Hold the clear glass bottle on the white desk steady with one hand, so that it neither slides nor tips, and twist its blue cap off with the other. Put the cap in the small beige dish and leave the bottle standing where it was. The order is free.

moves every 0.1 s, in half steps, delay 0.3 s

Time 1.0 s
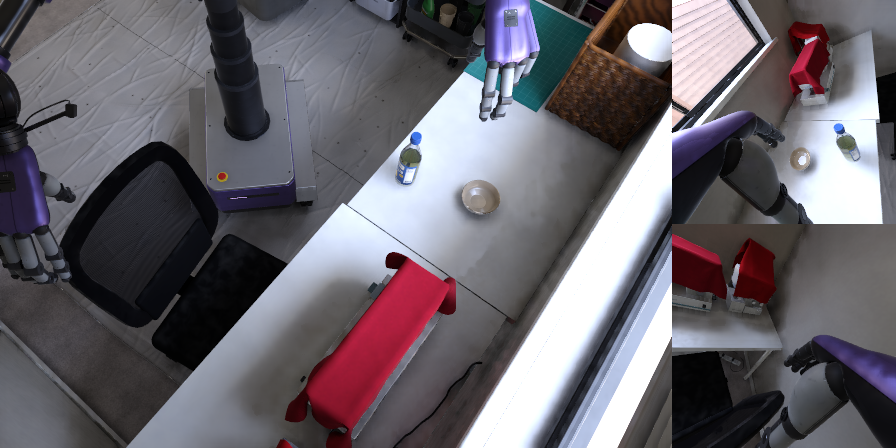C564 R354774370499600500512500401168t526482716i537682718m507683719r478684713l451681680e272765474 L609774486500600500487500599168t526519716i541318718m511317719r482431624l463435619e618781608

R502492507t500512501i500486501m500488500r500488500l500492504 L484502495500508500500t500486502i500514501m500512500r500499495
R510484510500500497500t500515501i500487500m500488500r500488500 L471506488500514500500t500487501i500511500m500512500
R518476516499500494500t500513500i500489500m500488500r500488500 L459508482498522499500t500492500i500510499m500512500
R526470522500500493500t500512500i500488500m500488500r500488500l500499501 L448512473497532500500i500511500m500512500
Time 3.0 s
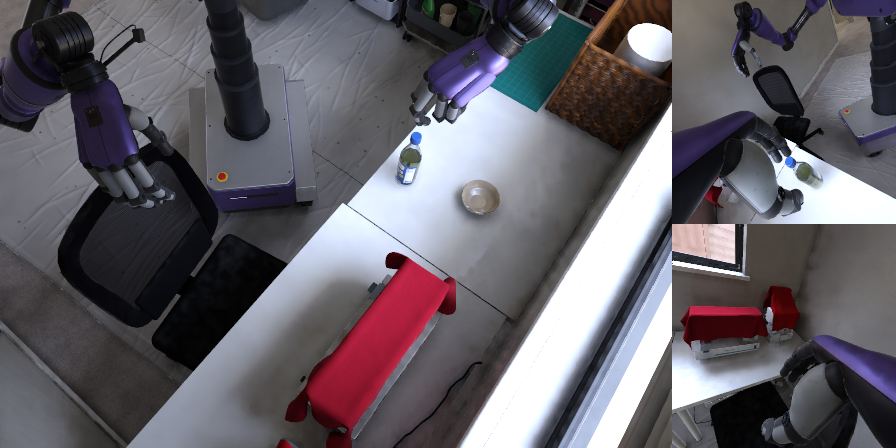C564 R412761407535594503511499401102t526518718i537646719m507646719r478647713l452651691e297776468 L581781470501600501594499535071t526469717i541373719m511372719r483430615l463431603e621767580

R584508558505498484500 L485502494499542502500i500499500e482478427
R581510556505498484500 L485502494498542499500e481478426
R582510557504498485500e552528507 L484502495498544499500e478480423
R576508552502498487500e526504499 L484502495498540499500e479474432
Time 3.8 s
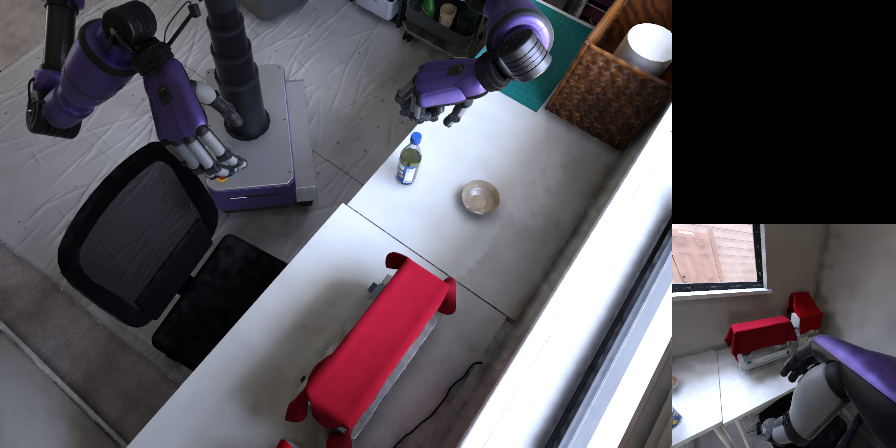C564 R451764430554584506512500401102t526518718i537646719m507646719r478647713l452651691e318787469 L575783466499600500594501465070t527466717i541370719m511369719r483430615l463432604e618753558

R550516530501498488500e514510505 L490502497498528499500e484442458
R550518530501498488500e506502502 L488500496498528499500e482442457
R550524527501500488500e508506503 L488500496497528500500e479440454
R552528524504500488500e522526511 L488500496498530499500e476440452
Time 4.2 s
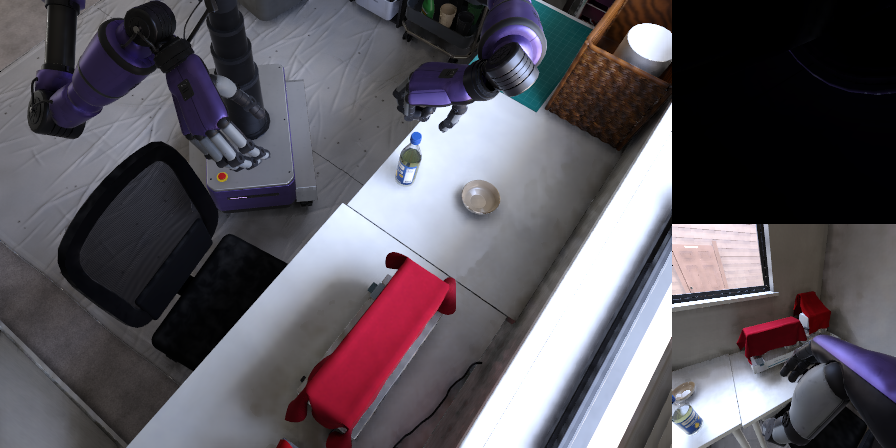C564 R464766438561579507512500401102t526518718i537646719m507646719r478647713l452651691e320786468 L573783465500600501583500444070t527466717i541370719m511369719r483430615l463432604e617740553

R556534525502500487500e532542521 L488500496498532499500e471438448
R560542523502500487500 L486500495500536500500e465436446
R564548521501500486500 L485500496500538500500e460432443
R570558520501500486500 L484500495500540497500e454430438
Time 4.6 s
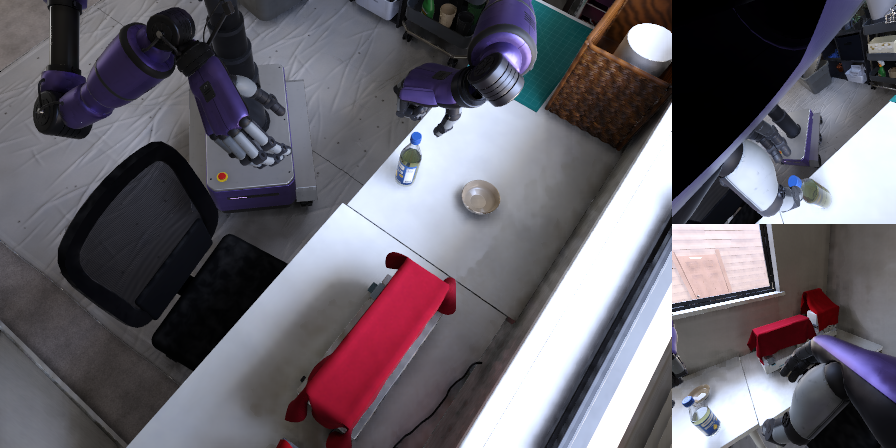C564 R478772444567574509512500401102t526518718i537646719m507646719r478647713l452651691e325790470 L571784463499600500564500423070t527466717i541370719m511369719r483430615l463432604e614722547

R574564521502502484500 L486500495500540497500e453440440
R577564520500502483500 L488498496500536497500e456454445
R577564520500502483500 L488500499500528497500e460468447
R577566520500504483500 L491500498500518497500e466482455
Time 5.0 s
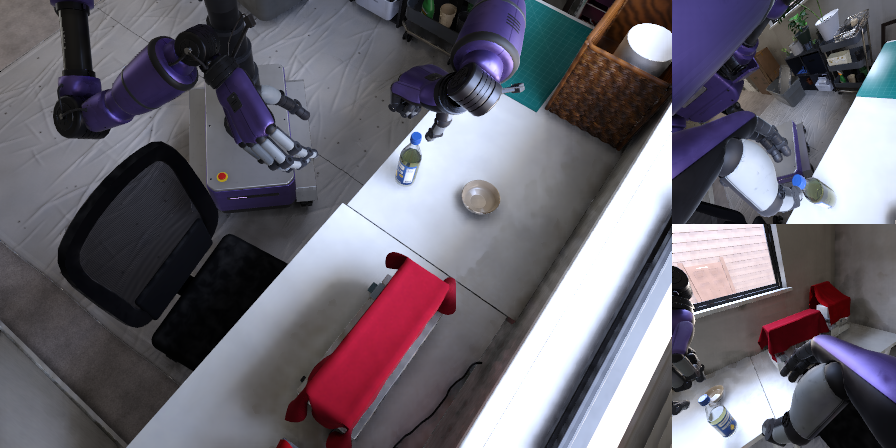C564 R493781447573568510514501401102t526518718i537646719m507646719r478647713l452651691e331798475 L569784462498600500541501409070t527466717i541370719m511369719r483430615l463432604e610711542

R576568519502504484500 L493500500500510497500e475494464
R576566519502504484500 L494500501
R574564521500504483500e545548554 L496500502501500498500
R574564521500504483500e534524531
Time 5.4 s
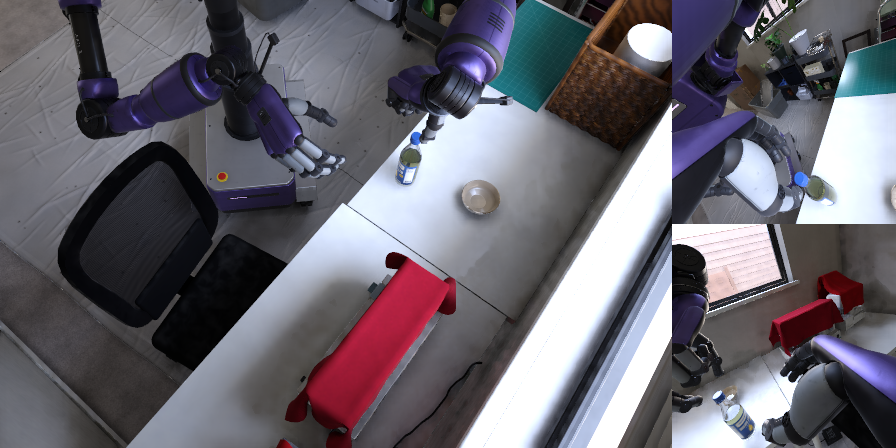C564 R514796452580559512514501401102t526518718i537646719m507646719r478647713l452651691e342813487 L567784461499600500521500402070t527466717i541370719m511369719r483430615l463432604e605701538

R570562517501506486500e527494500
R561554516502504487500e524478485
R549546514501504488500e522476484
R538536509500504493500e524476485
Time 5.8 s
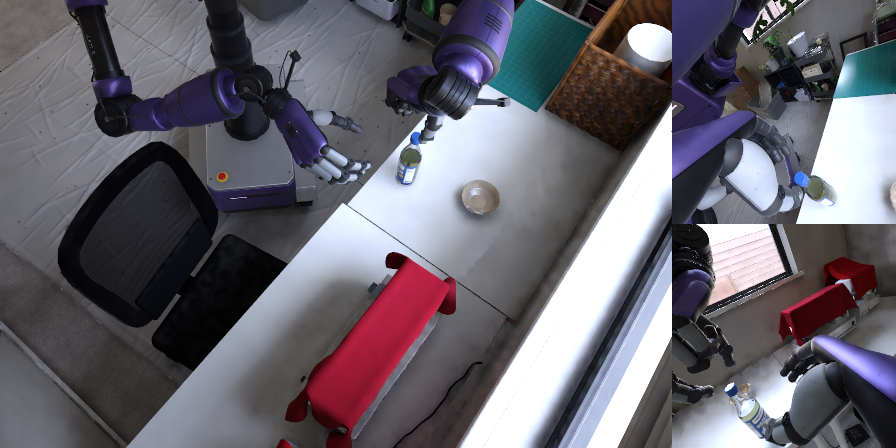C564 R532809456586549512514500401102t526518718i537646719m507646719r478647713l452651691e349817492 L567785461500600500521500402070t527466717i541370719m511369719r483430615l463432604e605701537

R528528506501502496500e524476485
R516520505e516478485
R507512500500502500500e512480487
R500506500500502500500e508484489
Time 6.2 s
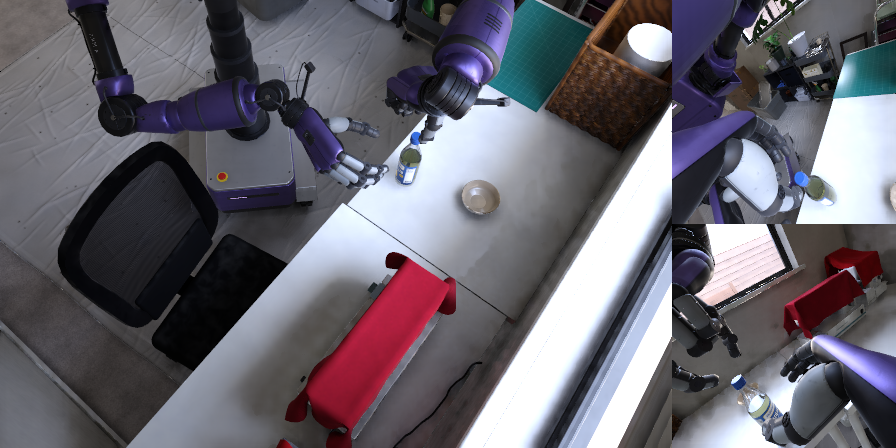C564 R541816458589543512513500401102t526518718i537646719m507646719r478647713l452651691e352815491 L567784461500600500521500402070t527466717i541370719m511369719r483430615l463432604e605701537

hold
hold
hold
hold
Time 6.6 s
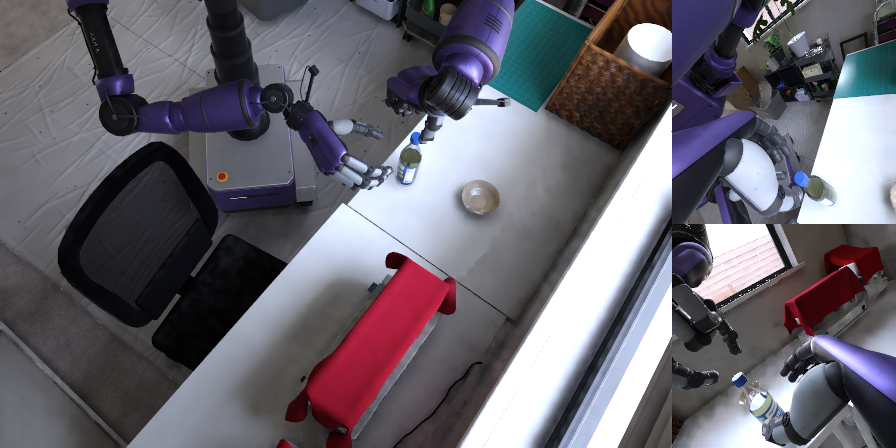C564 R544818459590542511513500401102t526518718i537646719m507646719r478647713l452651691e354812489 L567784461500600500521500402070t527466717i541370719m511369719r483430615l463432604e605701537

hold
L496498505
R498502503
hold
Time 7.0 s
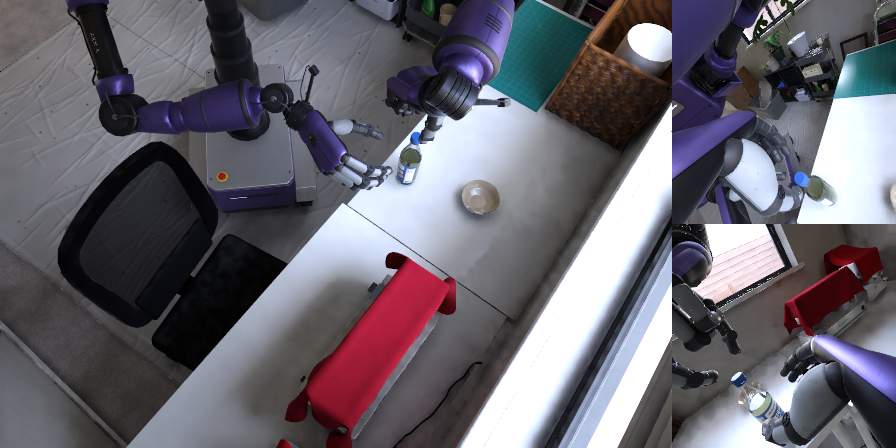C564 R544818458590542511512500401102t526518718i537646719m507646719r478647713l452651691e354812489 L567785461500600500521500402070t527466717i541370719m511369719r483430615l463432604e605701537

L496500502
hold
Rt500502500i500498500m500498500r500498500l500499500 Lt500499500i500501500m500501500
R503502502t500510500i500490500m500490500r500490500l500491500e510488493 L498504503t500491500i500510500m500510500
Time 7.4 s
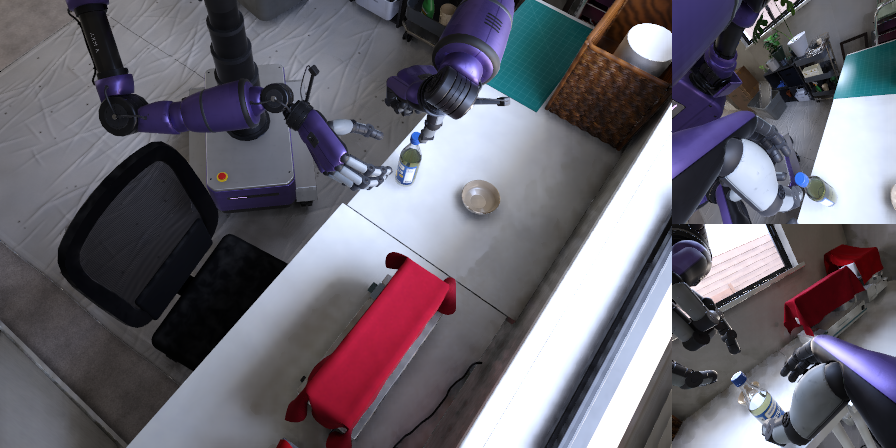C564 R543819459590542511512500401102t526518718i537646719m507646719r478647713l452651691e354812489 L567784462500600500521500402070t527466717i541370719m511369719r483430615l463432604e605701537

R512506504t500505500i500498500m500499500r500494500l500494500e517480488 L499512502t500489500i500511500m500512500
R525512504t499500500i500499500m500499500r500499500l500499500e528470483 L500524500t500499500i499500500m499500500
R538520503t500503500i500496500m500495500r500496500l500497500e540462483 L501534498t500492499i500503499m500503499r500499498l500500498
R545524506i500495500m500495500l500496500e548452479 L501538498t500498500i500503500m500503500r500499500l500500501
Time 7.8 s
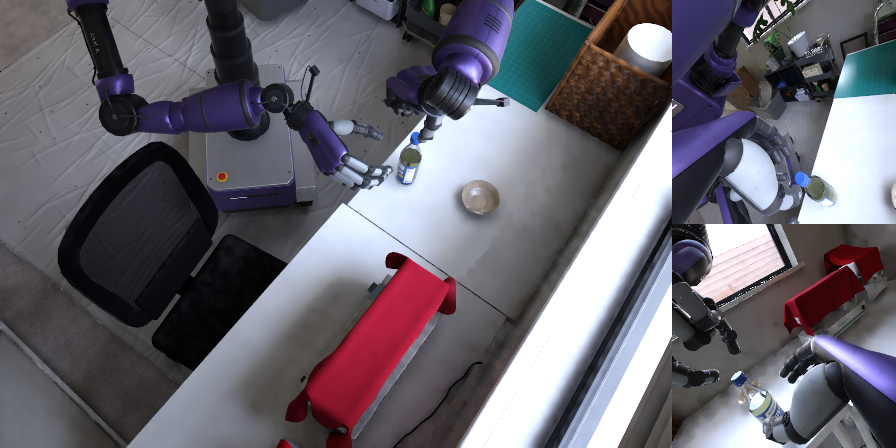C564 R544819459590542511513500401090t526524718i537640719m507640719r478641713l452644691e354812489 L567785462500600500521500402059t527461717i541376719m511376719r483430615l463432604e605701537

R547524508i500495500m500495500e555444476 L500536500i501504500m500504500r500500501l500500501
R545522506t500506500i500497500l500498500e556456489 L499532502t499500500i500499500r500500501
R542520507t500499500i500499500m500499500l500501500e555476506 L498526503t500488498i499504499m500505499r500500497l501500497
R537518508t500504500i500497500m500498500l500499500e549488514 L498520503t500501500i499500500m500501500r499500500l501500500
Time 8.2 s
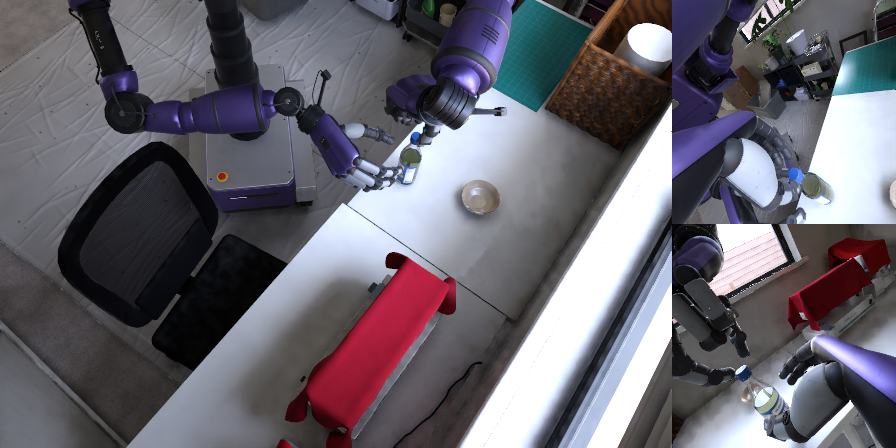C564 R554823459590542512513500401084t526527718i536637719m507637719r478637713l452641691e361806486 L567793461500600500521501402048t527454717i541381719m511381719r483429615l463432604e605704536

R531516508t500499500i501500500m500499500e545494516 L498512503t501494499i500504500m500504499r500500498l501500498
R522512507i500501500e536496515 L498504503t500506501i501499501m500498501r500500502l500500502
R514508505e529496512 L498500503l500500501
R505502504 Lm500498501
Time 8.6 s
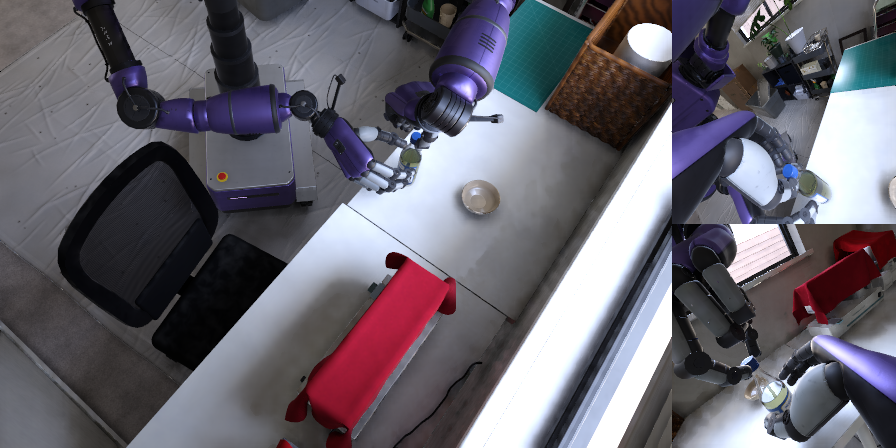C564 R563828460590542512513500401078t526530718i536634720m507635719r478636713l452640691e371801486 L568798461500600500521500402042t527451717i541382719m511383718r482430614l463432603e605706535

R500500503
hold
Rt500502500i500498500m500498500r500498500 Lt500499501i500502500m500502500
R498500503t500505500i500495500m500495500r500495500l500496500 Lt500496501i500505500m500505500
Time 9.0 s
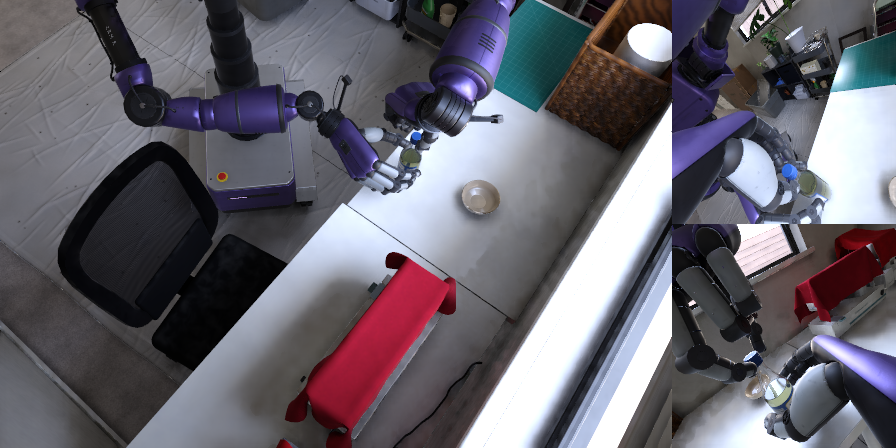C564 R566829461590542512513500401080t526529718i537635720m507635719r478636713l452640691e375801488 L568799461500600500521500402046t526454717i542382719m511382719r483430616l462432604e605706535

Ri500495500m500495500r500495500 Lt500495500i500505500m500505500
Rt500504500i500495500m500495500r500495500l500496500 Lt500494500i500505500m500505500
Rt500504500i500495500m500495500r500495500l500496500 Lt500495500i500505500m500505500
Rt500504500i500495500m500495500r500495500l500496500 Lt500495500i500505500m500505500
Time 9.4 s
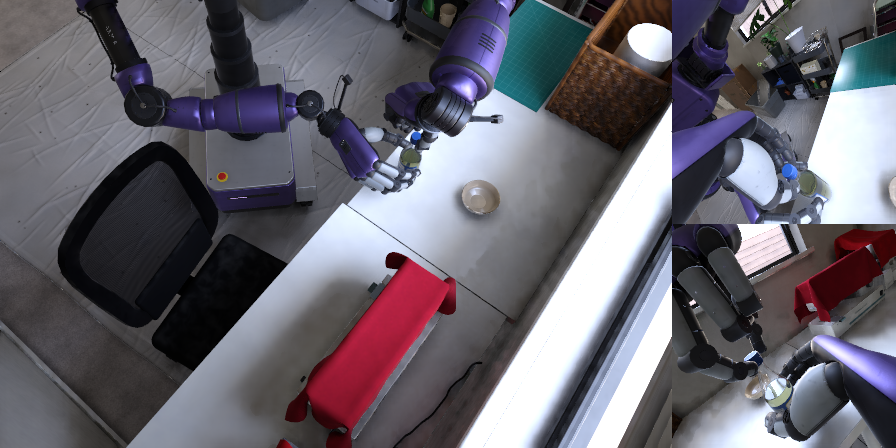C564 R566830461590542511512500401073t526532718i536632720m507631719r478633713l452637691e375801488 L568799461500600500521500402040t527452718i542385720m511385719r483430616l462432604e605706535

Rt500504500i500495500m500495500r500495500l500496500 Lt500495500i500506500m500505500
Rt500504500i500495500m499500500r500495500l500496500 Lt499500500i500506500m500505500
Rt500499500i500495500m500501500r500495500l500496500 Li500506500m500505500
Rt500507499i500496499m500497499r500495500l500492500 Li500500499m500505500
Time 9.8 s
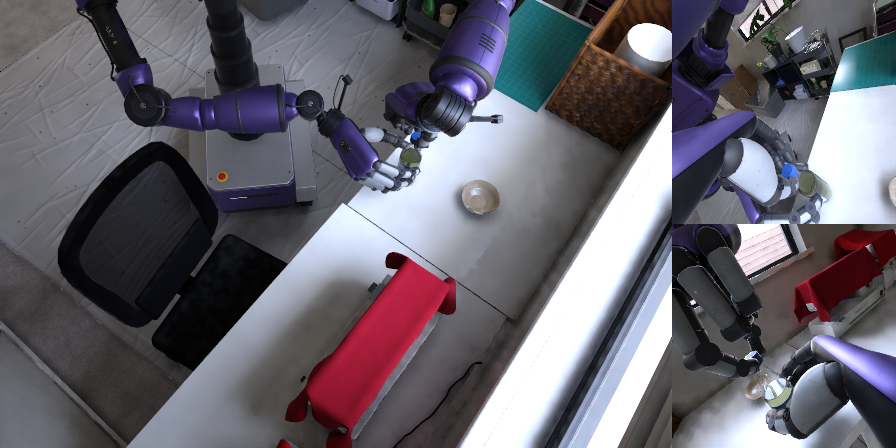C564 R566830461590542511512500401062t527536718i536625719m507625720r478626713l452632691e375801488 L568799461500600500521500402026t527445718i542393720m511393719r483430616l462432604e605706535

Rt501518496i500491498m500493498 Lm500505499
Rt502529493i500486496m500491497 Lt501491498i499506499m500503499r500500499l501500499
Rt502530493i500484496m500491497r500496499 Lt501482495i498511498m500506497r500500495l501499496
Ri499483496m501490497r500495499l500499500 Ll501499495
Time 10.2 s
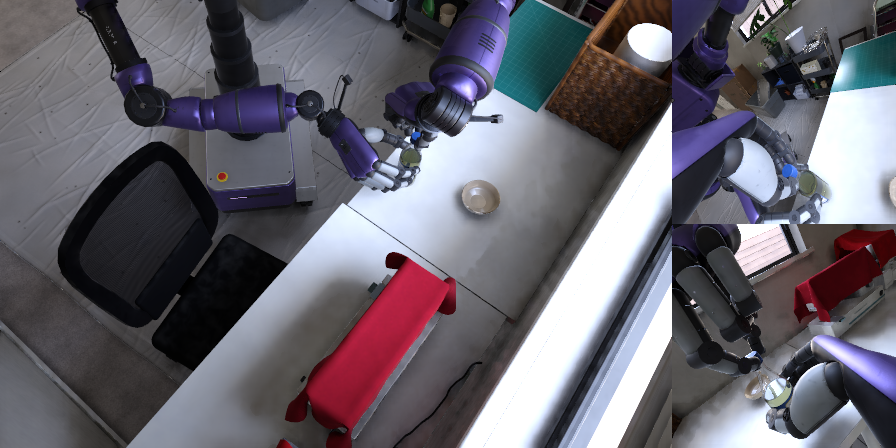C564 R566830460590542511512500401060t527538718i536623720m507625719r478620713l452625691e375801488 L568798461500600500521500402025t526447718i542395719m511397720r483430616l462432604e605706535

Lt501481495i498509497m499507496r500500495l501499496
Lt502479494i498511497m499509496r500500495l501499496
Rm500490498 Lt502478494i498511496r500499495l501499496
Lr500499495l501499496
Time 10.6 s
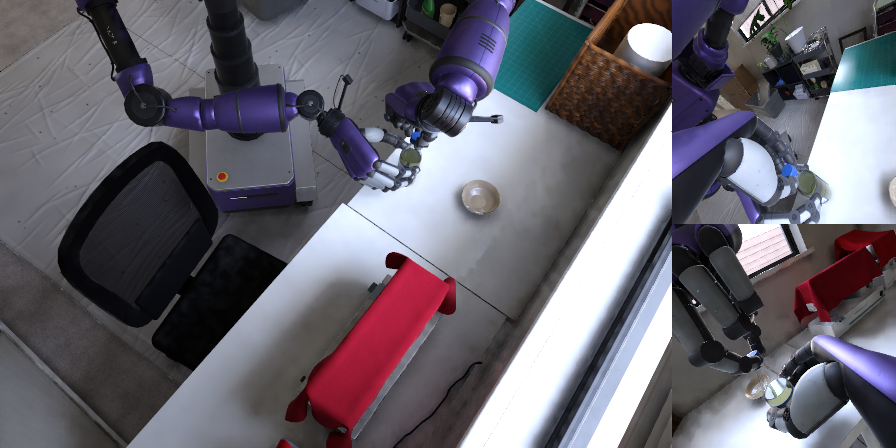C564 R567830461590543511512500401058t527540717i537623719m507625719r478620713l452622691e375801488 L568799461500600500521500402021t526445718i542397720m511398719r483430611l463431600e605706535

Li498511496r500499495l500499496
Lr499499495l500499496
L496500502500486500500
L496500502500464500500r499498497l500499497
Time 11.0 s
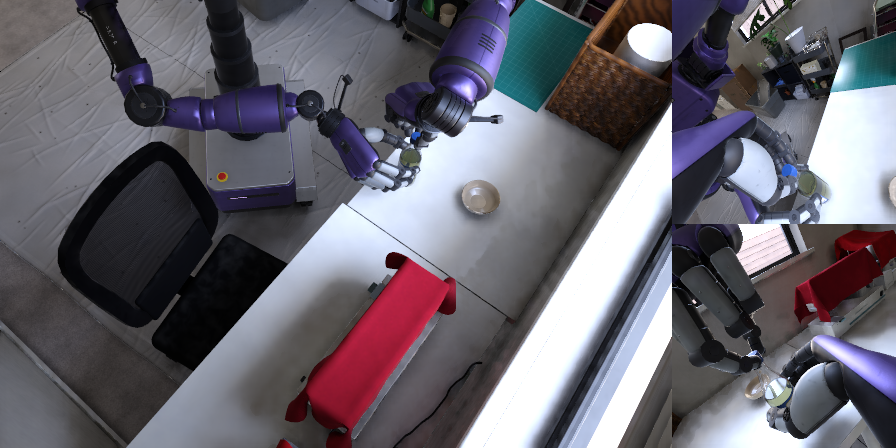C564 R567830461590543511512500401058t527540717i536623719m507625719r478619713l452622691e375801488 L568799461500600500521500402020t526444718i542397719m510398719r483429605l463429595e605706535

L499500502500442500500t503476493i497512496m500510495r500498497l500499497e507512508
L500500503499424502500t505473492i497513496m500512495r500498498l500499498
L499498502496416502500t508470491i497514496m499514494r500497498e531522546
L499498502495414504500t512470491i497513496
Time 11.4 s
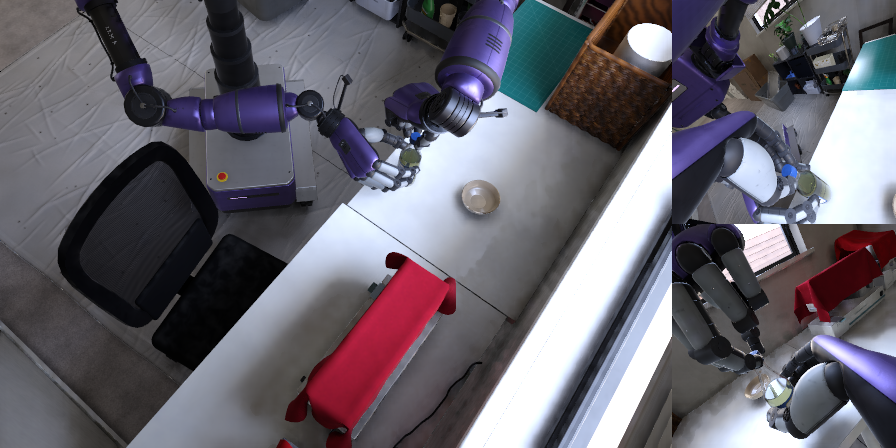C564 R566830461590543511513500401058t527540717i536623719m507625719r478619713l452622691e375801488 L567799461501600501545500411020t522444717i542398719m511397719r483427599l462427590e607707538

L499498502495412504500t514470491m499515493r499498499e539524572
L500498503494412505500t514471491i497513495e539520584
L499498504494414505500
L499498504494414505500
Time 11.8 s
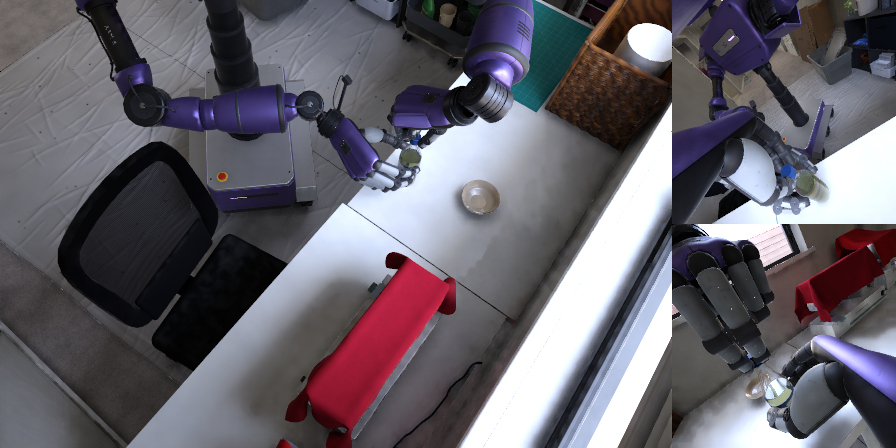C564 R566830461590543512513500401058t527540717i536623719m507625720r478620713l452622691e375801488 L567799461503600502586499449019t521443717i542399719m510397719r483425598l461427589e614710549

L499498504492418504500t506470490i496516494m500512495e529532594
L499498504492422504500
L498498506492428504500
L498498506492436504500
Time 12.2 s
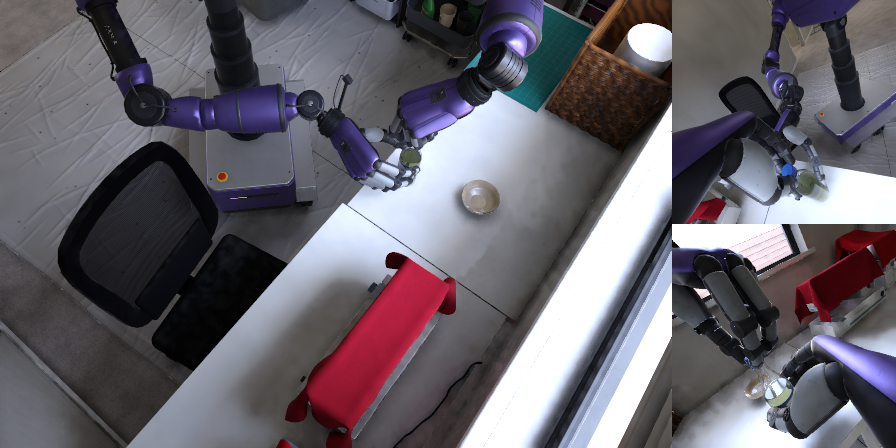C564 R567830461590543511513500401058t527540717i536623719m507625720r478619713l452622691e375801488 L568798460503600503598497521019t527444718i542397720m511399718r482425598l461427589e624715578

L496498505493442502500
L496498505494446501500
L496498505494448501500
L496500505497448500500
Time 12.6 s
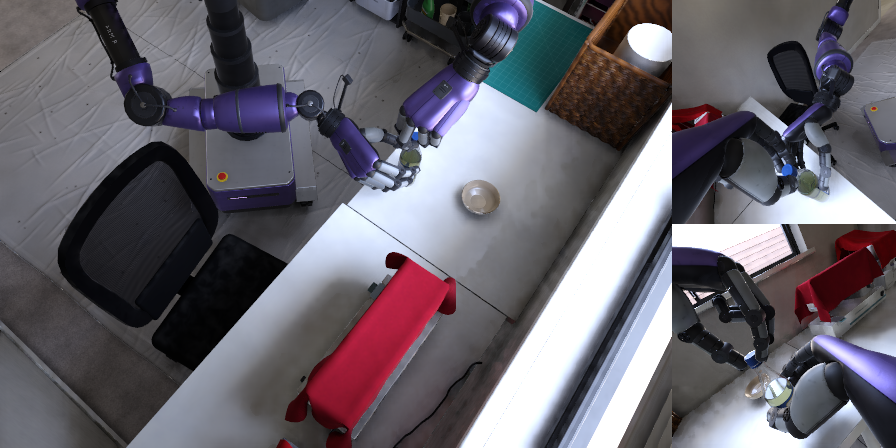C564 R567830461590543511513500401058t527540717i536623719m507625720r478619713l452622691e375801488 L568798460501600502573498568019t526444718i542397720m511399719r482425598l461427589e628723596

L496500505497450500500
L495500504497450498500
L495500504500450497500
L495500504500450497500
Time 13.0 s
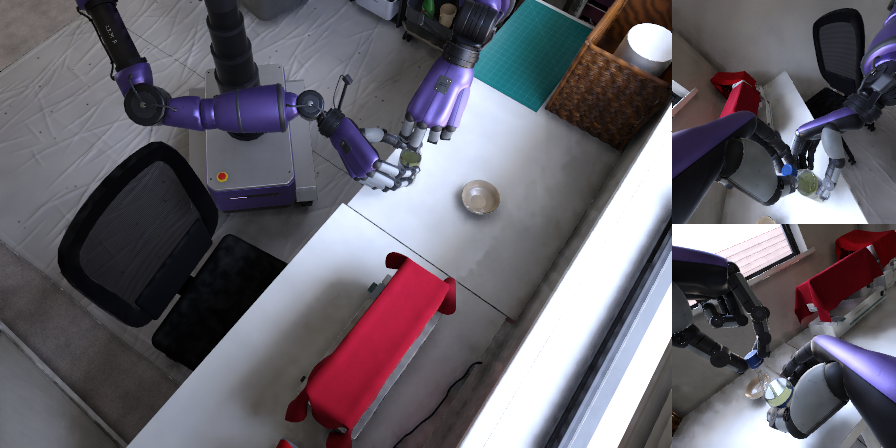C564 R567830461590543511513500401058t527540717i536623719m507625720r478619713l452622691e375801488 L568798460499600501539499592019t527443718i542397720m511399719r482425598l461427589e628728604

L496500502500448497500
L495500504501446498500
L496500502502446497500
Rr501495499 L494498501502444497500
